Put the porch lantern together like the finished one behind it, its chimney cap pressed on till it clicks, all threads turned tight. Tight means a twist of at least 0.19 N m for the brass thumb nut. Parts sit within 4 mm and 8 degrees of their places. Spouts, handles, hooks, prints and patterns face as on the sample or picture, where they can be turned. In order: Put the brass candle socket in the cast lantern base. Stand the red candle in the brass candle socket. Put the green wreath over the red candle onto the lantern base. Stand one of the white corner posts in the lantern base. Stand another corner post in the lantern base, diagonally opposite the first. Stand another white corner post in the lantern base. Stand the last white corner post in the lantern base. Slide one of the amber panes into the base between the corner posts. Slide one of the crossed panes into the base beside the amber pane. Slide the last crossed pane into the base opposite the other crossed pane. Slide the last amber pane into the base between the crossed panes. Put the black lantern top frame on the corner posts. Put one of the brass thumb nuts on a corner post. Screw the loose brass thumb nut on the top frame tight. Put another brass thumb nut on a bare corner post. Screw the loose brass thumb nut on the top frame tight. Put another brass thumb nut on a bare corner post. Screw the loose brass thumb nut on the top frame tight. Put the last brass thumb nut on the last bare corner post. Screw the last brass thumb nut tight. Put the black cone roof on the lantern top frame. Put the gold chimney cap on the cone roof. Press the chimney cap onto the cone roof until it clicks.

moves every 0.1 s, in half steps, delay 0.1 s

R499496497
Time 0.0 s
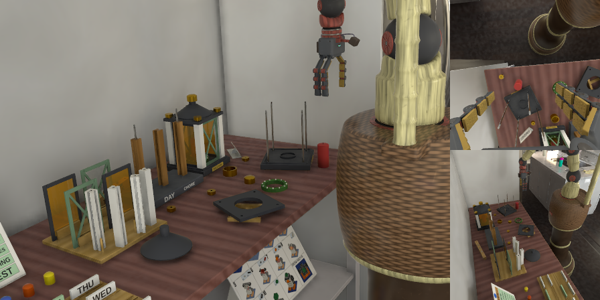C518 R581605699500600499439500421132e593457629

B502505500
B507516500
R497496493 B513531499
B517542499
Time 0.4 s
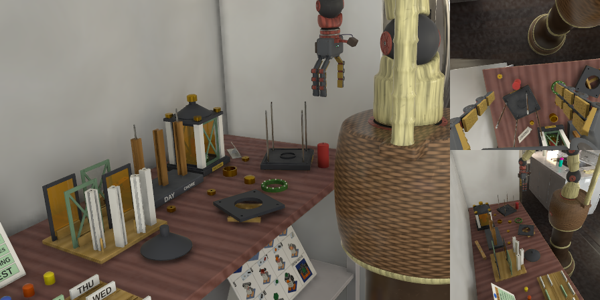C518 R577605697500600499439499421132e590457628

B519547499
B519546500
B516538500
B510524500
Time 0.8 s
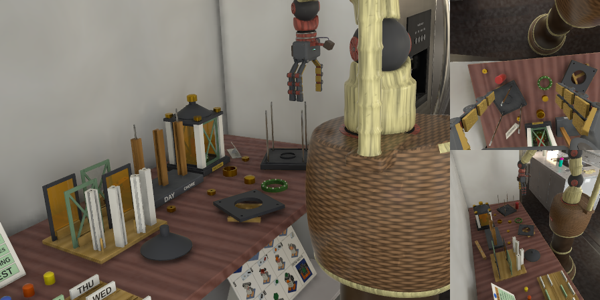C518 R557604685501600500439500421132e572457617

hold
hold
hold
hold
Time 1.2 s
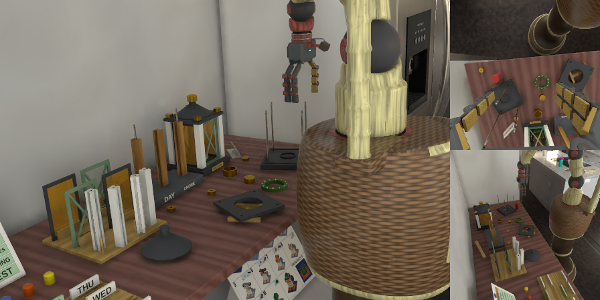C518 R556605684500600499438499421132e567457615

hold
hold
hold
hold
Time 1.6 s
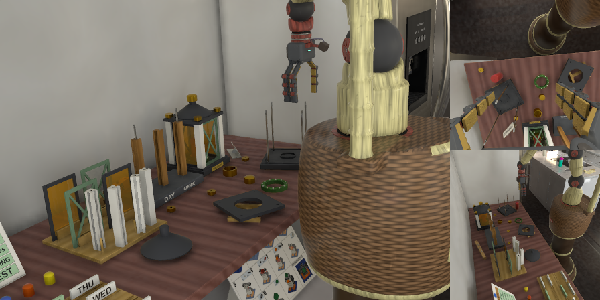C518 R554605684500600499439500421132e567457614

hold
hold
R483494503500496500460
R462490510500492500460
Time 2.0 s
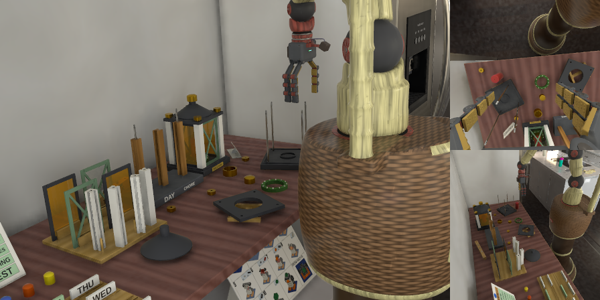C518 R555605684500600499439499421132e567457615

R436484522500488500460
R421482530500486500500
R409480537502482501460
R405478539502480501460
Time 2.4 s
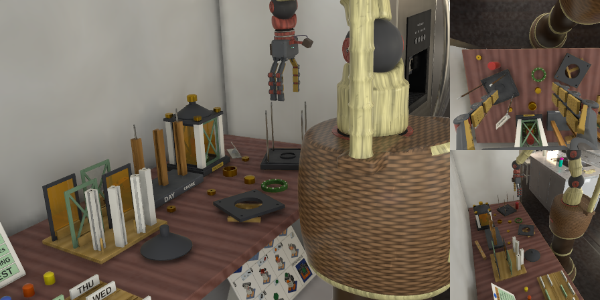C518 R540602690501600499446500416116e561459617

R406476537502480501460
R406476537502482501464
R403478538501482503500
R402480539501480503500
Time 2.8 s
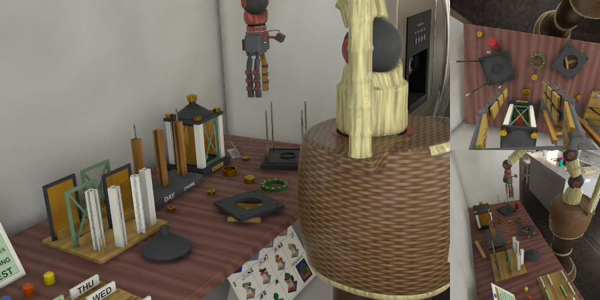C518 R519598699501600500459500409079e552463621

R402482539502480501500
R405490536502482501500
R421520530502484501500
R442554521502488501500
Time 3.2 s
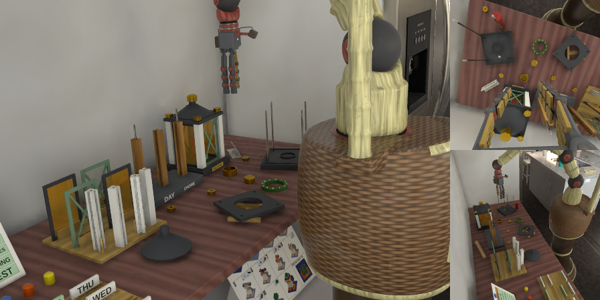C518 R498596708501600500473500404066e541470627

R472582510501494503500
R493598503
R504606498
R505606496
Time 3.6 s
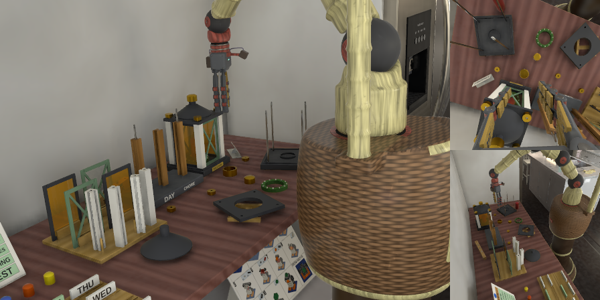C518 R491615710501600499477499403066e534482635

R503606495
R502604497
R503600495
R505592496
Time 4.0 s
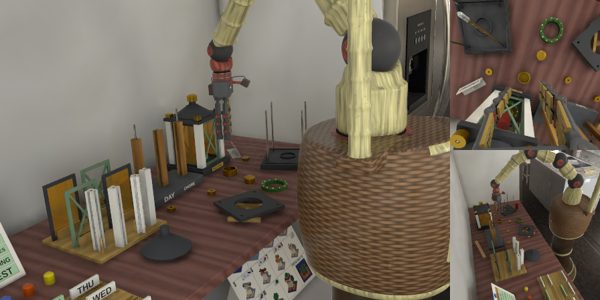C518 R491638710500600499477499403066e530496642

R504568498
R503544495
R502518497
hold
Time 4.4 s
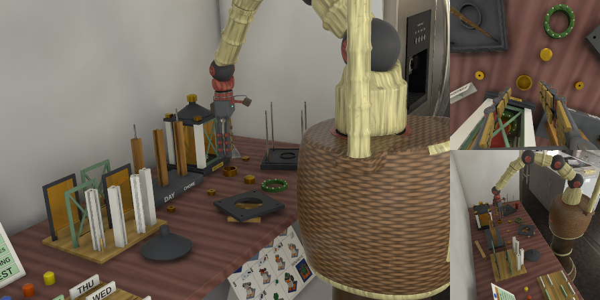C518 R492652710500600499477499403066e528506646

hold
hold
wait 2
R501494496
R502492494
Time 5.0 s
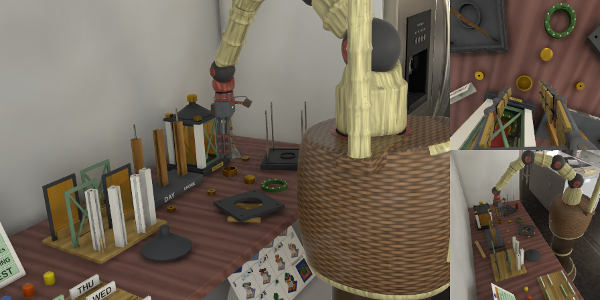C518 R492652710500600500477500403066e528507646

hold
hold
R499496497
hold
hold
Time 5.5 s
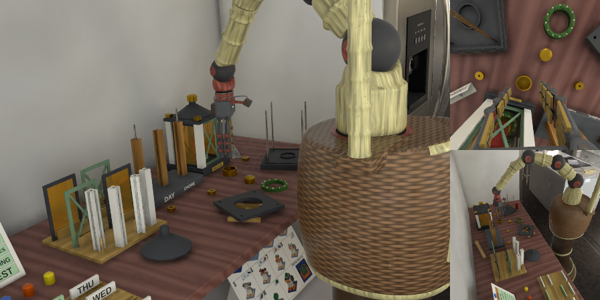C518 R492652710500600500477500403066e528506646

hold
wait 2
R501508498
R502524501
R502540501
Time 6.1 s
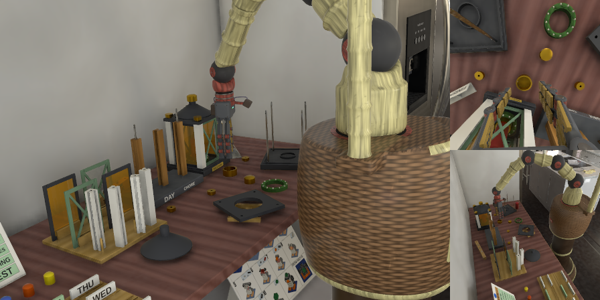C518 R492653710500600500477500403066e528507646

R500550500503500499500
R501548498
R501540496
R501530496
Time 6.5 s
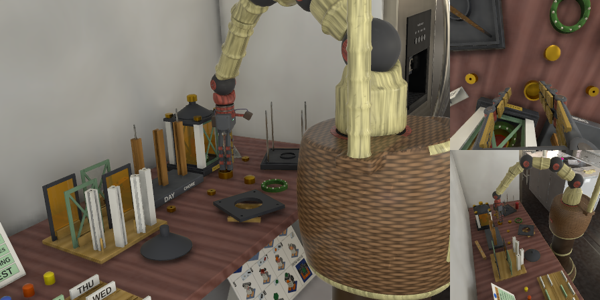C518 R492664711500600500477500403066e526515648

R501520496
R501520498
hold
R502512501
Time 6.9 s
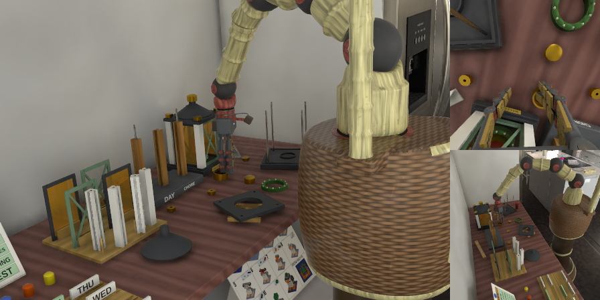C518 R492667710500600500477500403066e526519650

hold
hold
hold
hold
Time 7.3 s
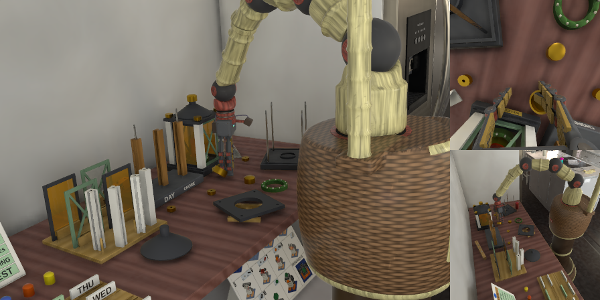C518 R492669711500600500477500403065e526519650

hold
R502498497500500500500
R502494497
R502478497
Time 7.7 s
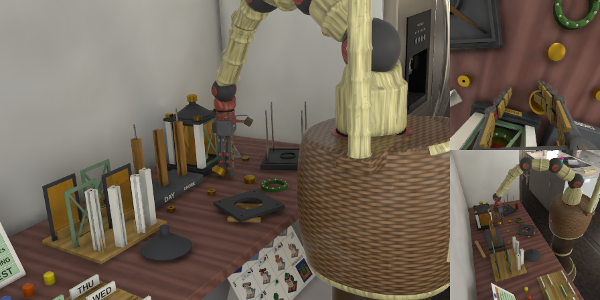C518 R492669711500600500477500403065e526519650

R501456496
R501428496
R501412496
R501406496
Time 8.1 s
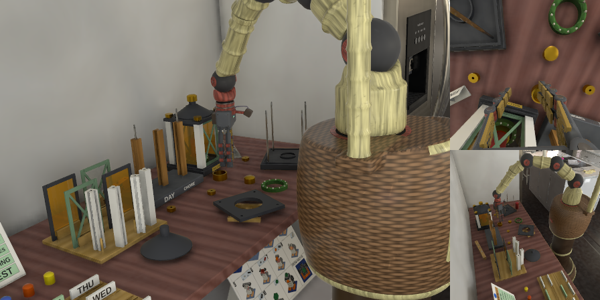C518 R492658711500600501477500403066e527512648

R501408496
R499406497
R499406497
R499406497
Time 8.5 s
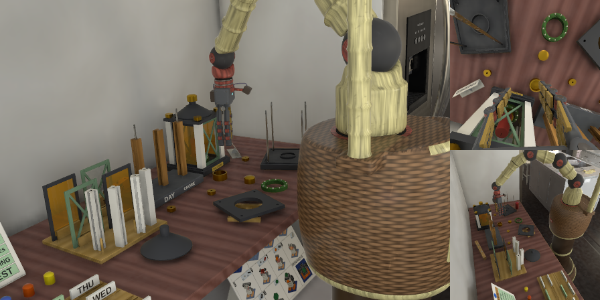C518 R492638710500600501477501403066e530498642

R502406497
R502406497
R501406496
R499408497
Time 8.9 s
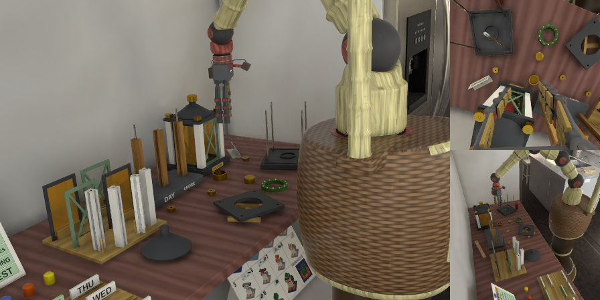C518 R492619710500600501477501403066e533486637

R498408496
R494410491498506499500
R486416485500516500500
R473444479500526500500
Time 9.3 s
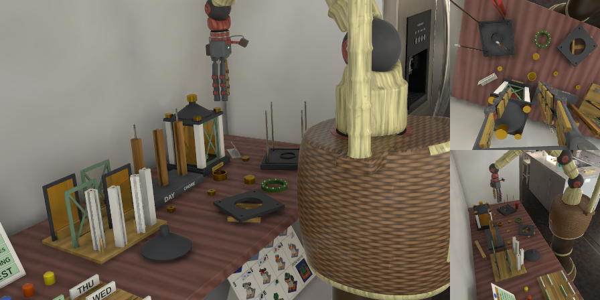C518 R491600710500600500474500404066e536477631

R465476473500532500500
R462506471498536499500
R465528476500534500500
R478564482500524500500
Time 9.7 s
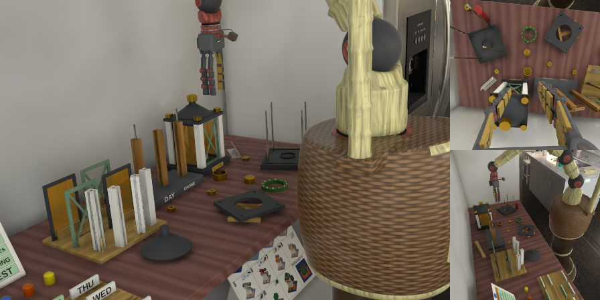C518 R484597705500600500451501413066e534474627

R491592489499512502500
R499606494
R501606498
R501608498
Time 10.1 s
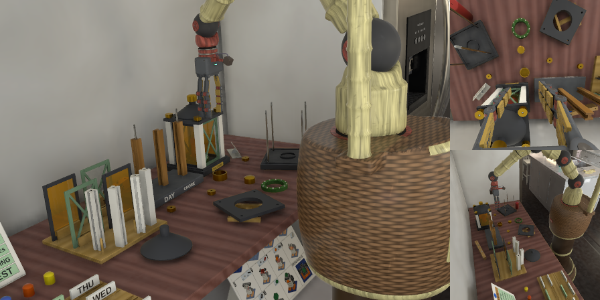C518 R481617703500600500444500417066e529483631

R501606498
R501600498
R502590497
R502568497
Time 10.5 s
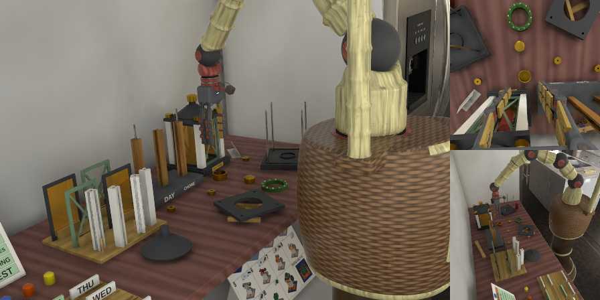C518 R481640703500600499444500417066e525496638

R502542497
R501516498
hold
hold
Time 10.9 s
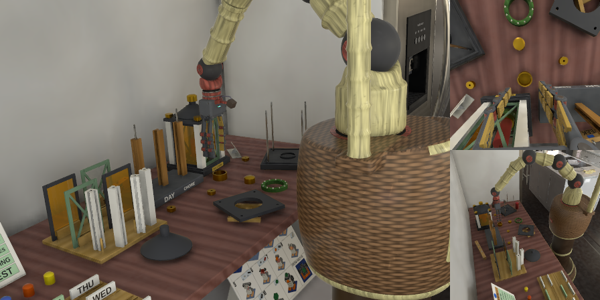C518 R482649703500600500444500417066e523504641

R499496497
hold
hold
hold
hold
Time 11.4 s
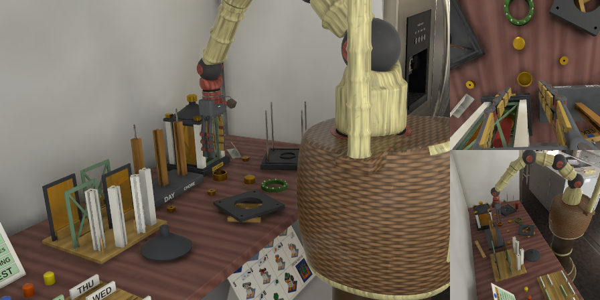C518 R482649703500600500444500417066e523504641

R508508491
R514526487
R510546490
R503558495
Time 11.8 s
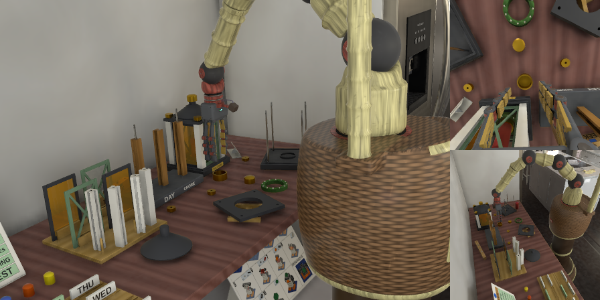C518 R483653702500600500444500417066e523505641

R502564497
R501556498
R501540498
R501526496
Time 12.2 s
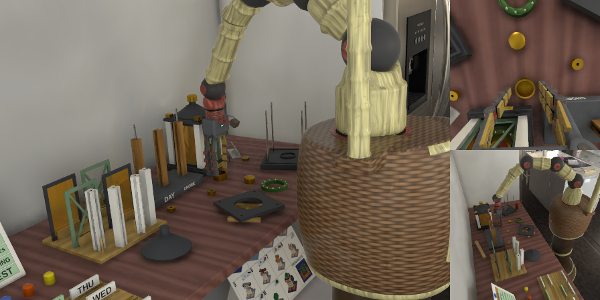C518 R483666702500600500444500417066e521515644

R501510496
R501500496
hold
hold
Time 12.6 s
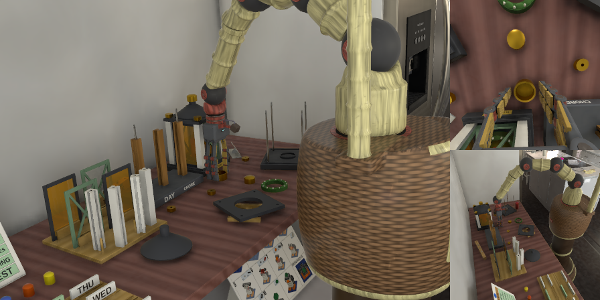C518 R483669702500600500444500417066e520518645

R501496498500500500470
hold
hold
hold
hold
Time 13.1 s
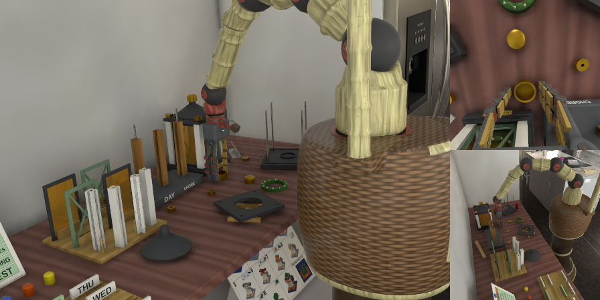C518 R483669702500600500444500417064e521518645

hold
hold
hold
R499496497
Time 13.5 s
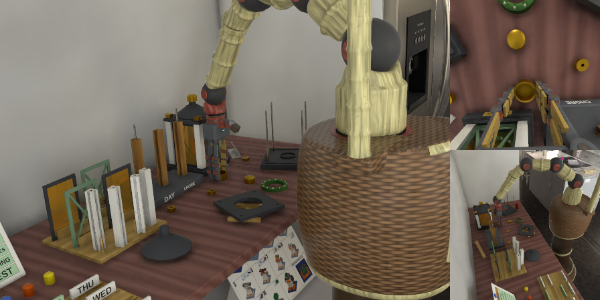C518 R483669702500600500444500417050e521518645

hold
R499492497
R499476497
R501456498
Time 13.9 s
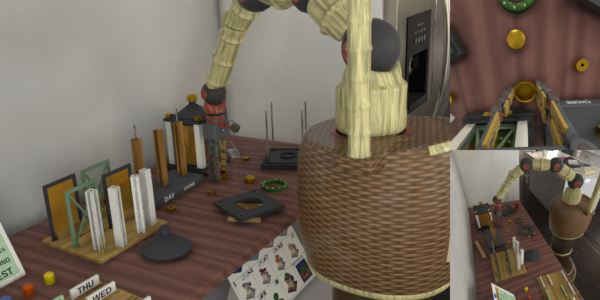C518 R483669702500600500444500417049e520518645

R502430497
R502412494
R499402497
R499404497
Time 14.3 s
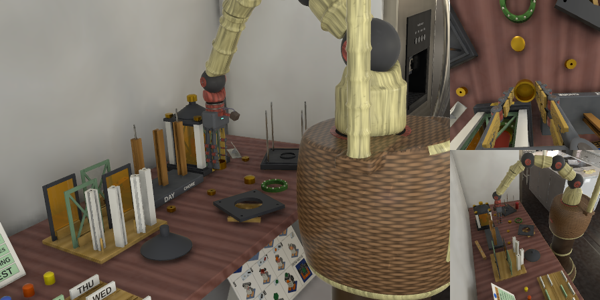C518 R483656702499600500444500417049e523507642

R499406497
R499406497
R499404497
R501404496
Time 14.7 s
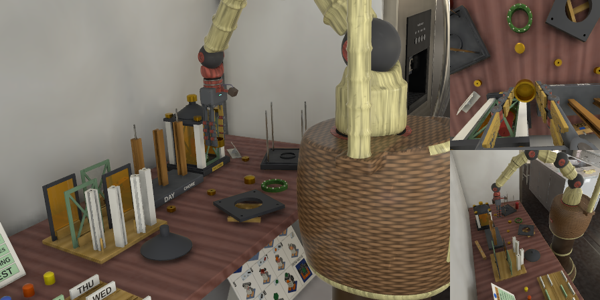C518 R483636702500600500444500417049e526494637

R502402497
R502404497
R499404497
R501406498
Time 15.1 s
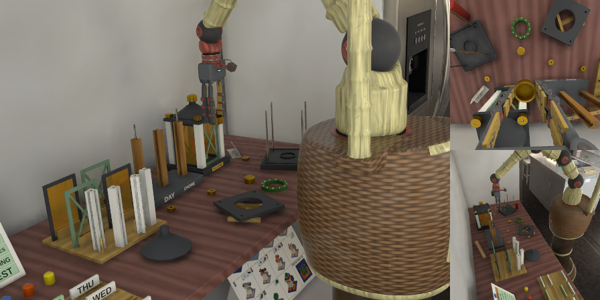C518 R483616702500600500444500417049e530482630

R511406502501498498500
R528412509500496500500
R559444524500490500500
R589484537500486500500
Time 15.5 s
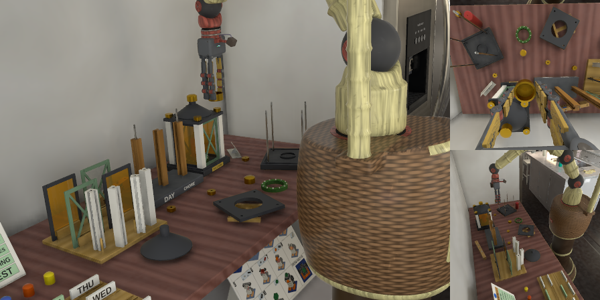C518 R486597703500600501445501416049e535473625

R602514546498484499500
R601520548500484500500
R599524547501484498500
R598524541502484497500
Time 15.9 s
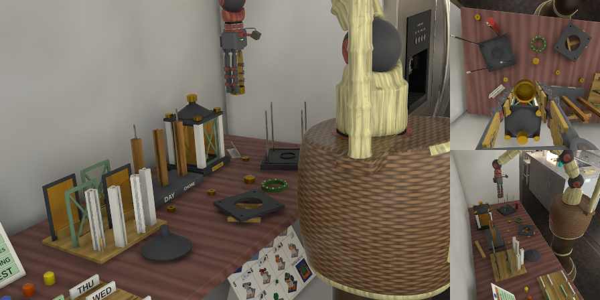C518 R506597713499600500455499411049e544473630

R596524540501484498500
R598524541503484499500
R599524544503484499500
R595528542501484498500
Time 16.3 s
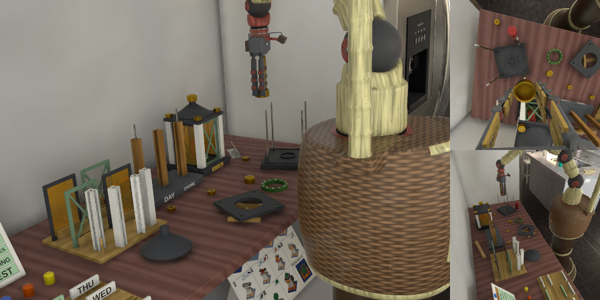C518 R527604723500600500467500406049e553477637

R578548535501486498500
R558572525501490498500
R529592510
R509602501503498499500
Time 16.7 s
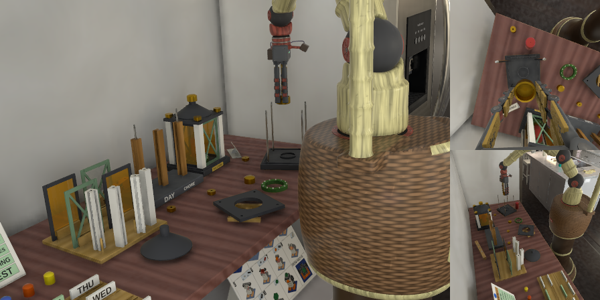C518 R544615731500600499476499403049e560485645

R498606496
R496600495
R496584495
R499566494
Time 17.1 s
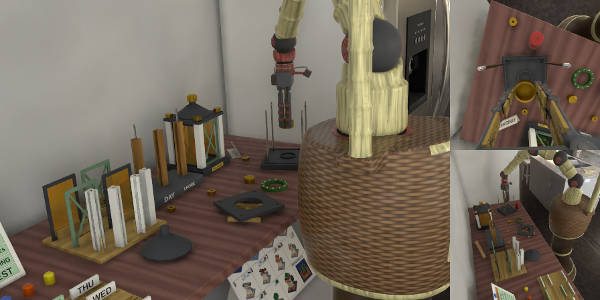C518 R546638732500600500478500403049e560499653

R498540496
R498520496
hold
hold
